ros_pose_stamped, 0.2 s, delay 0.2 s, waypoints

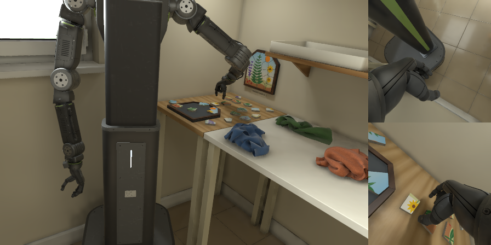R 378 -519 855, 0 0 -100, 93 36 0, 34, tips 13 8 104, 12 71 105, 5 36 62, -8 34 53, -19 33 47. L -64 266 530, -8 60 -80, 6 80 60, 40, tips 13 -13 104, 18 -66 105, 3 -66 106, -10 -66 102, -23 -68 92. Base. Camera -1234 24 1335, 91 -19 -37, -18 -98 8
right_pose: {position: {x: 0.3776, y: -0.5190, z: 0.8554}, orientation: {x: 0.565, y: 0.825, z: 0.001, w: 0.001}}
right_gripper: {position: 0.0336}
right_thumb: {thumb_x: 0.0129, thumb_y: 0.0077, thumb_z: 0.1044}
right_index: {index_x: 0.0124, index_y: 0.0714, index_z: 0.1053}
right_middle: {middle_x: 0.0051, middle_y: 0.0363, middle_z: 0.0619}
right_ring: {ring_x: -0.0084, ring_y: 0.0339, ring_z: 0.0533}
right_little: {little_x: -0.0186, little_y: 0.0334, little_z: 0.0471}
left_pose: {position: {x: -0.0642, y: 0.2656, z: 0.5300}, orientation: {x: -0.016, y: -0.947, z: -0.316, w: 0.049}}
left_gripper: {position: 0.0403}
left_thumb: {thumb_x: 0.0127, thumb_y: -0.0129, thumb_z: 0.1044}
left_index: {index_x: 0.0176, index_y: -0.0655, index_z: 0.1052}
left_middle: {middle_x: 0.0034, middle_y: -0.0659, middle_z: 0.1058}
left_ring: {ring_x: -0.0104, ring_y: -0.0660, ring_z: 0.1022}
left_little: {little_x: -0.0229, little_y: -0.0681, little_z: 0.0918}
base: {forward: 0.0000, left: 0.0000, turn_left: 0.000}

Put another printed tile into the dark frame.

right_pose: {position: {x: 0.3918, y: -0.5590, z: 0.8563}, orientation: {x: 0.553, y: 0.833, z: -0.001, w: 0.001}}
right_gripper: {position: 0.0342}
right_thumb: {thumb_x: 0.0130, thumb_y: 0.0074, thumb_z: 0.1044}
right_index: {index_x: 0.0124, index_y: 0.0718, index_z: 0.1053}
right_middle: {middle_x: 0.0051, middle_y: 0.0364, middle_z: 0.0623}
right_ring: {ring_x: -0.0082, ring_y: 0.0337, ring_z: 0.0544}
right_little: {little_x: -0.0185, little_y: 0.0334, little_z: 0.0474}
left_pose: {position: {x: -0.0640, y: 0.2656, z: 0.5300}, orientation: {x: -0.014, y: -0.948, z: -0.315, w: 0.049}}
left_gripper: {position: 0.0402}
left_thumb: {thumb_x: 0.0128, thumb_y: -0.0132, thumb_z: 0.1040}
left_middle: {middle_x: 0.0034, middle_y: -0.0653, middle_z: 0.1052}
left_ring: {ring_x: -0.0105, ring_y: -0.0664, ring_z: 0.1022}
left_little: {little_x: -0.0230, little_y: -0.0682, little_z: 0.0916}
base: {forward: 0.0004, left: -0.0003, turn_left: 0.000}
